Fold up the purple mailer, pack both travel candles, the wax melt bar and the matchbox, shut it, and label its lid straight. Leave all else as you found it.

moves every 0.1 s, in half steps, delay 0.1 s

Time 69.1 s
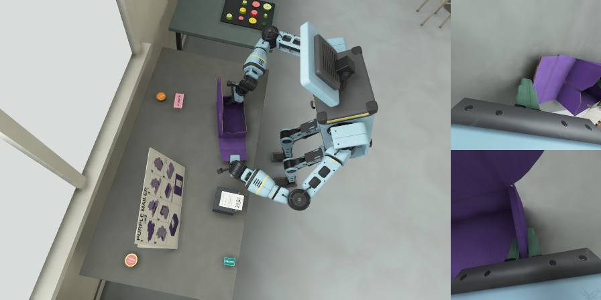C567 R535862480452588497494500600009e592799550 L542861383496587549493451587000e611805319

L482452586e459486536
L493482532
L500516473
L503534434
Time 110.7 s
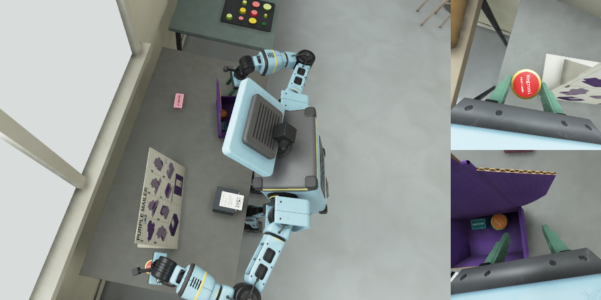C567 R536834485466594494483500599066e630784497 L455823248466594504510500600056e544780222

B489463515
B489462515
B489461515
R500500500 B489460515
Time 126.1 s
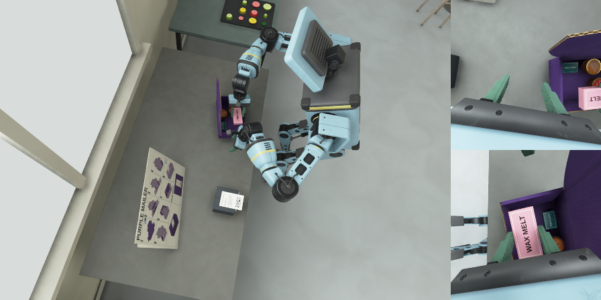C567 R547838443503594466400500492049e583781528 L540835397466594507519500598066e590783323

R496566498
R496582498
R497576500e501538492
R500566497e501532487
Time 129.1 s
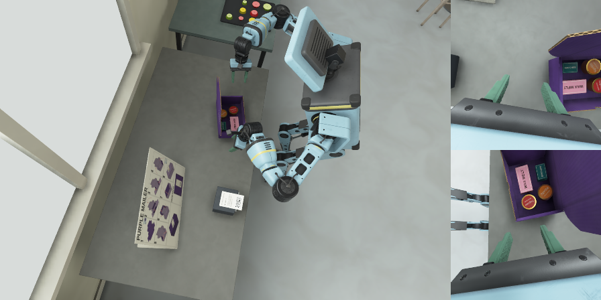C567 R549823489503594466400500492058e599775564 L540835397466594507519500598066e590783323

R500502500
hold
hold
R498502501
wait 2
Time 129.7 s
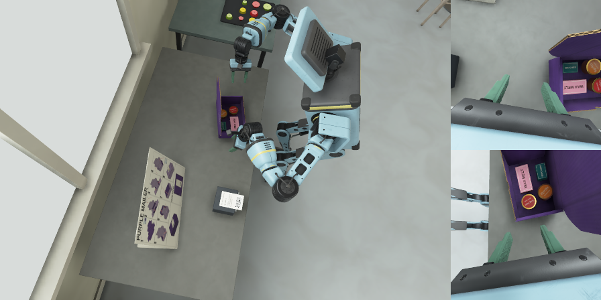C567 R548823490503594466400500492058e599775564 L540835397466594507519500598066e590783323

hold
B500498505
B499493518
B498485535
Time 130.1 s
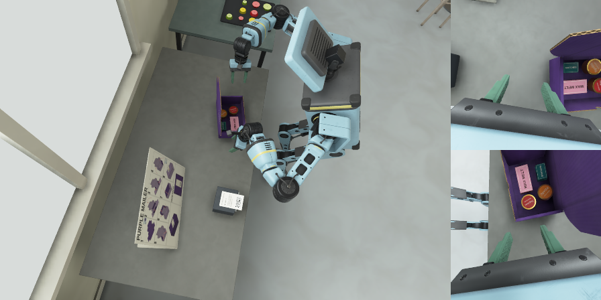C567 R548823489503594466400500491058e599775564 L540836396466594507518500598066e591783323

B497479550
B497475559
B497474562
B497477556
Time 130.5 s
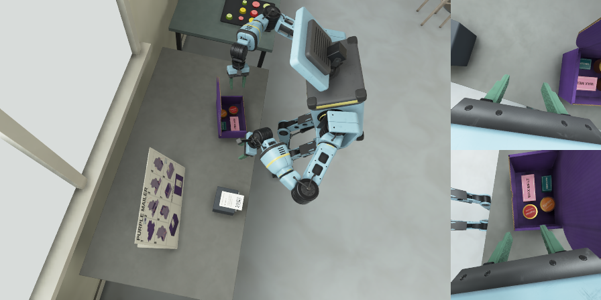C567 R546823478508594467403500476058e586775561 L553835386466594501503500600066e611783321

B498482545
B498489528
hold
hold
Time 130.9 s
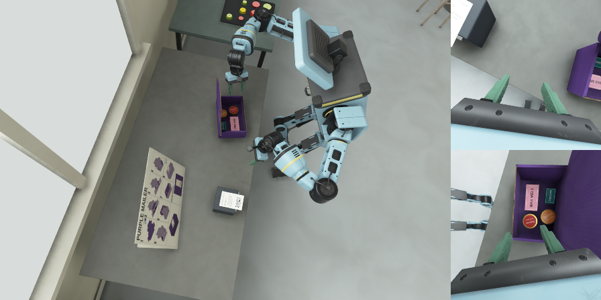C567 R545823471512594468407500464058e574775556 L563835379466594497491500600066e632783323

hold
hold
hold
hold
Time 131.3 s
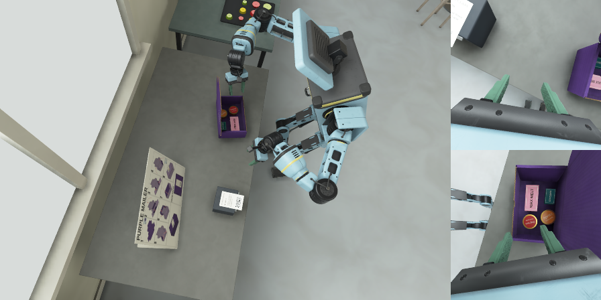C567 R545823470512594468406500465058e574775556 L563836379466594497491500600066e632783322

hold
R471474528496504498472 L489490512517490486464
R441450556492510499500 L477480526534478471500
R428440565489512498500 L470474533539474468500
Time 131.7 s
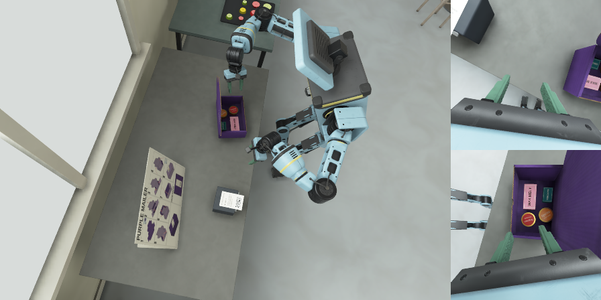C567 R541819475512593466406500467046e574775557 L561834381473596504486492599057e630783323

R430442564489510498500 L470474533539474465500
R430440564489512498500e508484514 L471474532540474467500
R430448564488514496500e508484511 L471472532540474467500
R435480553482518495500 L471472532540474467500
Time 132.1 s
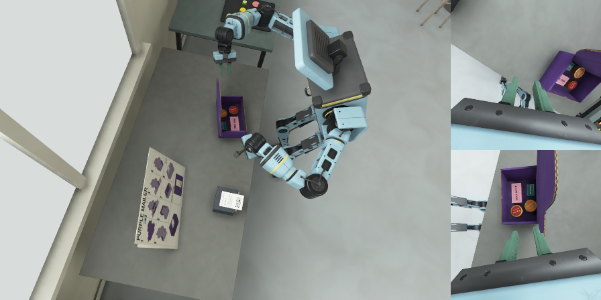C567 R526806489510590457403499475030e577772563 L555828388494595529462471588030e621783327

R443512537478522496500 L468470535540474467500
R468538513479520495500 L468470535539474465500
R491544494486514498500 L470468533539474468500
R501530492494508499500 L469468532539474468500
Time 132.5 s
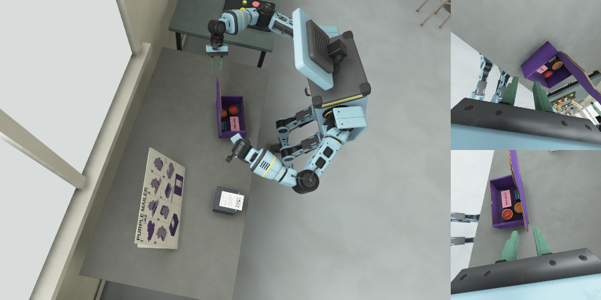C567 R517810495506582443401500489030e578776566 L548821395509582557437461567030e613785333

R501510494 L466466531540474467500
L466466531540474467500e478514521
R500502500 L465468530539474468500
L463464531539474468500
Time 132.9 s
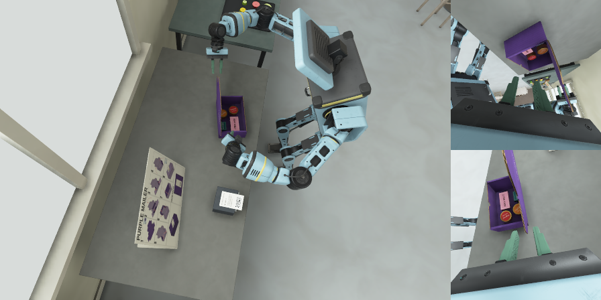C567 R517813494505581442400500492030e579779567 L540814402514558580416463541030e607788338

L463464531540474467500
L462464529540474467500e486546522
L461466528539474468500e491562526
L460466526539474468500e494566526
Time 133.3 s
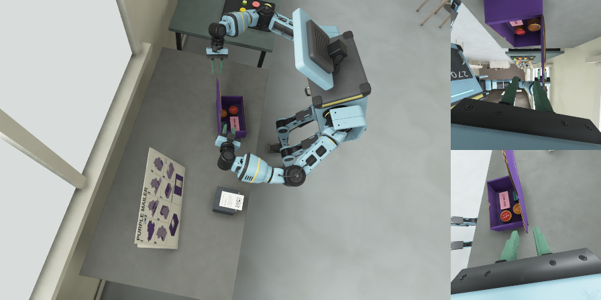C567 R517813495505581442400500492030e579779567 L532806408507528596403478514030e604795342

L460464526539474468500e497562527
L468472520532478473500e501552522
L478478513522486482500e503536518
L487490506512492489500e501522512
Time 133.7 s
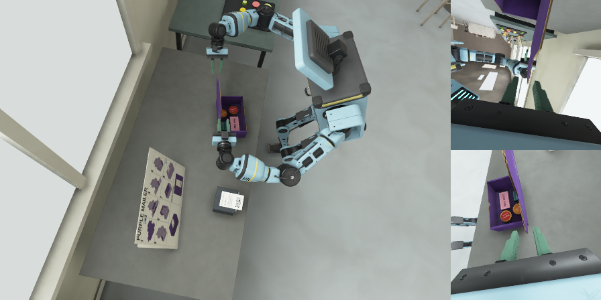C567 R517812495505581442400500492030e579779567 L524799413494503600400499494030e603807348

hold
hold
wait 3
R500498500
hold
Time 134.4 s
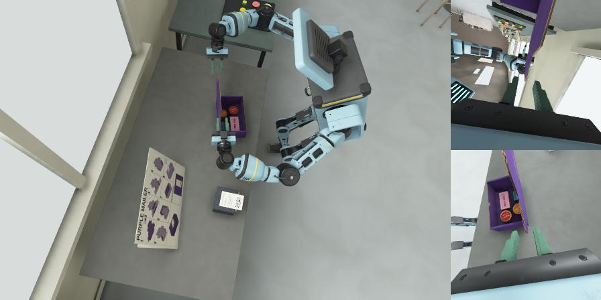C567 R517813495505581442400500492030e579779567 L523798414492500600400502492030e603810349

hold
hold
R500520483 L497496534e490512517
R501540467499498498494 L493492566500500500491e483518531
R504546468 L493494566
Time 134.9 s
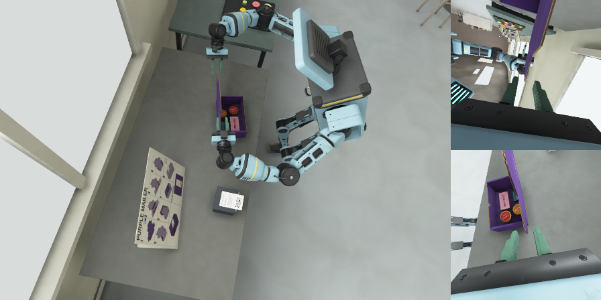C567 R517814493505581442400500492030e578779566 L523798416492500600400502492030e602811351

R503536476500500500488 L495496542500500500482
R503522483 L500500524500500503500
R501510492500500500495 L501500512499500506492
R500506497 L502500503499500508500
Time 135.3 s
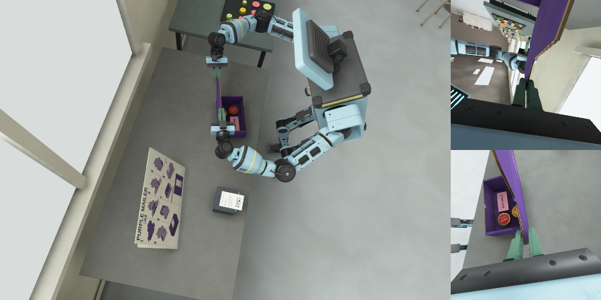C567 R517822487506581442400500491012e577783563 L522797427492500600400502492005e600813355

R499504498 L507500503499500513500
L511502502498500526500
L516502501498500538500
L521506502496500554500
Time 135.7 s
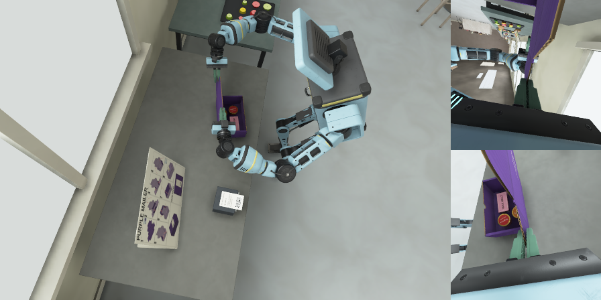C567 R517822487506581442400501491005e577784563 L524797427492500600401490492002e601814355

L526510502497500568500
L526514502495502577500e520528498
L524520503495502579500e519528499
L521524502494500578500
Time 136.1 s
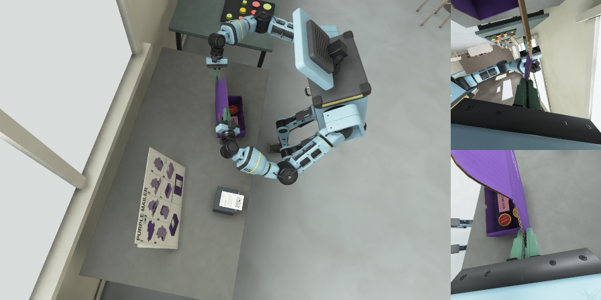C567 R518822487506581441400500491005e577784563 L529799428492500600416446493002e605820354

L518526502492500579500
L516530501493502581500
L511532502495502579500
L506532501494500578500
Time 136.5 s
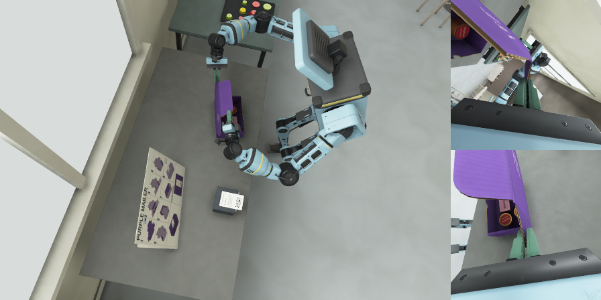C567 R517822487506581442400500491006e577784563 L533804428492500600461408497002e609827355

L503532500494500578500
L497532500495500579500
L493530500495500579500e499514520
L488528501492500576500
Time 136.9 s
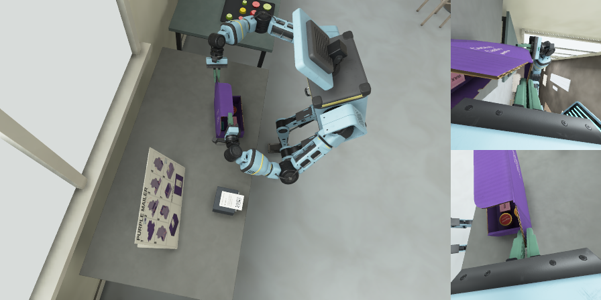C567 R517822487506581442400500491006e577784563 L534811428492500600519402501002e611833360

L486526500494500575500
L483522500495500572500
L483516500495500567500
L483512500495500559500
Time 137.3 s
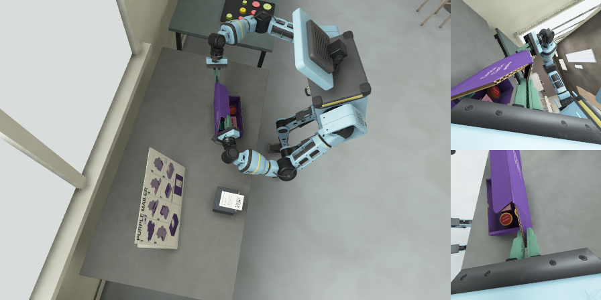C567 R517822487506581442400500491006e577784563 L531817428493500600567426505002e609835365

L484510499496500549500
L490504500499500530500
L498498501502500506500
L511490502503500469500
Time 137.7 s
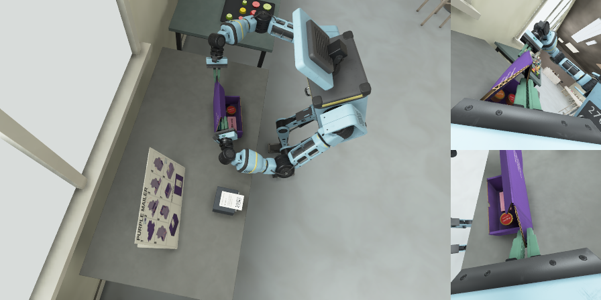C567 R517822487505581442400500491007e577783563 L528820428492500600588453507002e607835369

L524482503506500435500
L527476503509500418500e515496470
L523472501510502417510e510490469
L516476501508502438500
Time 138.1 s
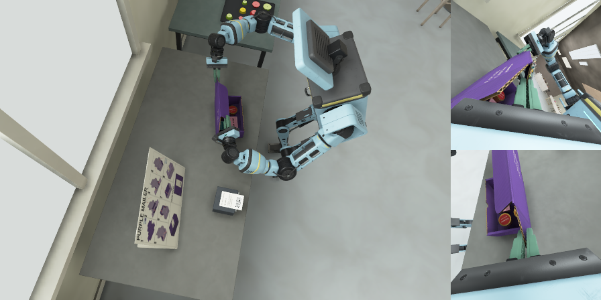C567 R518822487506581441400500491005e577784563 L531817428491501600562422507003e610835364

L506490501505502472500
hold
L500502500500502500500
hold
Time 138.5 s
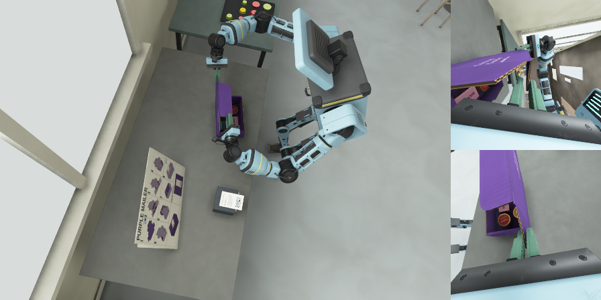C567 R518822487506581441400501491005e577784563 L533813428492500600538408503013e611834361

L500500500500500500487
L494508499499500520500
L489520498496500549500
L484522499495500567500
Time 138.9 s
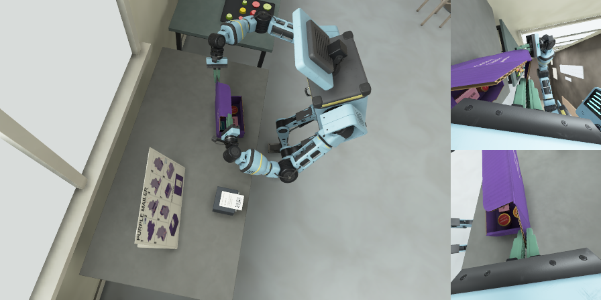C567 R518822487506581442400500491005e577784563 L533814428492500600543410503003e611834362

L483518500494500568500
L483514500495500562500
L484510499496500554500
L489506498498500538500
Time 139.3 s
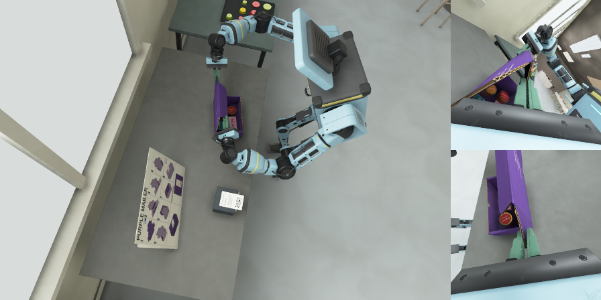C567 R517822487506581441400500491006e577784563 L529819428492500600580440506002e608835367

L494502499
L506494501503500483500
L518484502506500447500e514500478
L526476502508500424500
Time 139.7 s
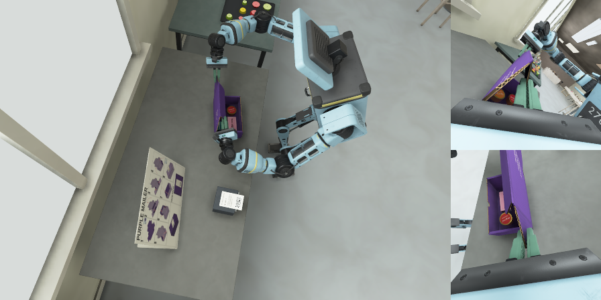C567 R517822487506581441400500491006e577784563 L528819428492501600585448507002e608835368

L526472502509502415510
L520474503508502424500
R498500501 L511480502507502441510
L507488495504502461500
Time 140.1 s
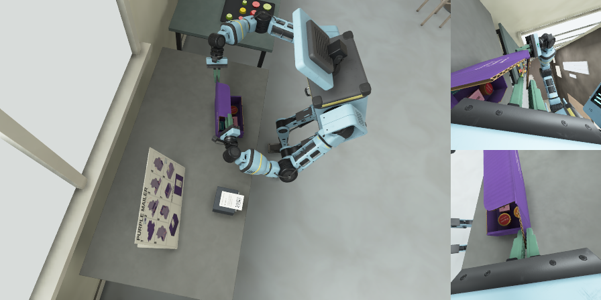C567 R518822487506581441400500491005e577784563 L533814428491501600542410504012e611834362

L504492488503500476504
L503496476501500487500
L504498463501500494509
L503500449494504509500
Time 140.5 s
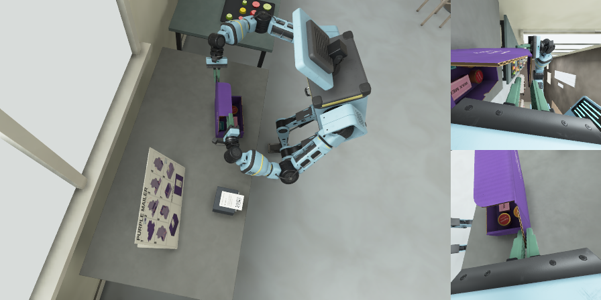C567 R517822487506581441400501491005e577784563 L534812426492500600522402502021e611833360

L505502438484512526500
L503498444476518536500
L500498458472520540500
L501498470468522542500e468446486
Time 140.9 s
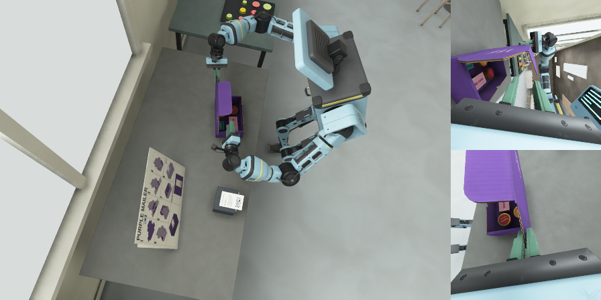C567 R517822487506581442400500491005e577784563 L535811414498509600537408509030e609827355

L500496473467524543500
L499496471465524541500
L497496471465522541500
L493498473467522540500
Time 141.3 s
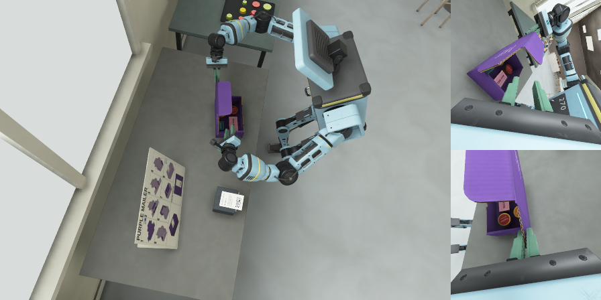C567 R517822487506581442400500491005e577784563 L535811407508534594567428520030e603816353

L491500480467522540500
L482502488467524543500
L476506497467524543500
L472510505468522542500
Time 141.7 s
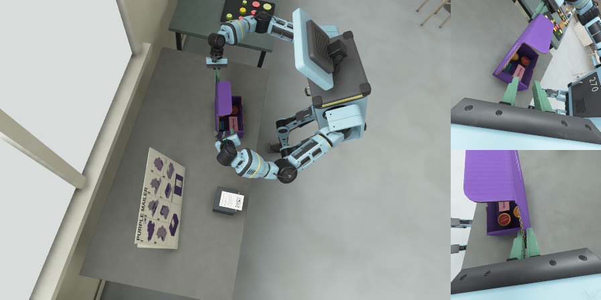C567 R517822487506581442400500491005e577784563 L532811403508559580589459521030e599808353

L470510506467522540500
L473506504471520535500
L478504503478514528500
L487504502487508516500
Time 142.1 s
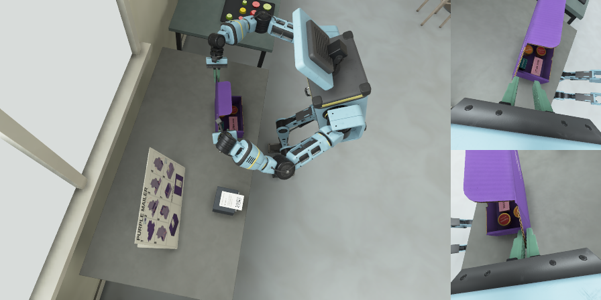C567 R517822487506581442400501491005e577784563 L526812404500578563599492511030e595802356

hold
hold
L497500500500500500500
L487500502500502500500
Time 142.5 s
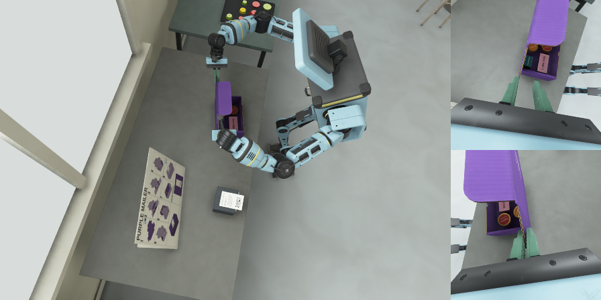C567 R517822487506581442400501491005e577784563 L524813404496581559600499508030e594801356

L476502504500504500500
L481506508
L492512510
L500524517
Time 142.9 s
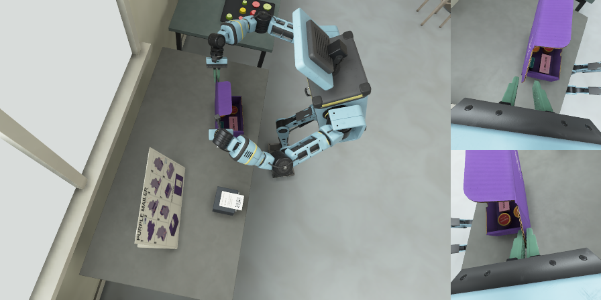C567 R517822487506581442400501491005e577784563 L521813405497581559600499506030e592800360

L500536524501500502491
L497536527
L497532524500500500486
L499518516
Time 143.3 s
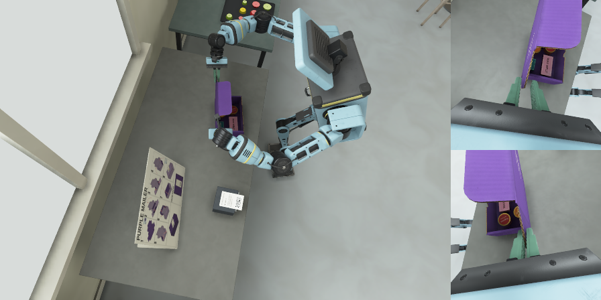C567 R517822487506581442400501491005e577784563 L521820410497581559600500506021e592804361

L500510507
R498500504500504500500 L501504502500498500500
R496500505500512500500 L504504502500492500500
R505500504500528500500 L510502503500474500500e522516472
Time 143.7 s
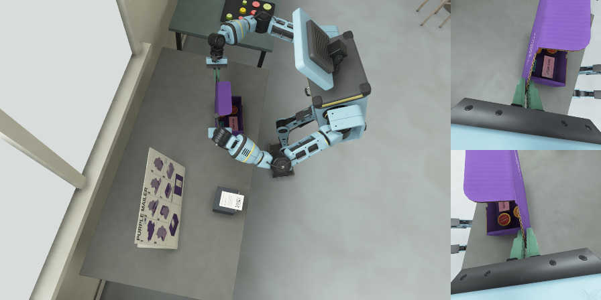C567 R517822487505581441400500492005e577784563 L521823412497581559600500506006e592805362

R514500500500542500500 L517500503500458500500
R518498497500550500500 L520500503500450500500
R518498495498550501497 L519500506500448500497
R517498493498550501500 L517500507500448500500
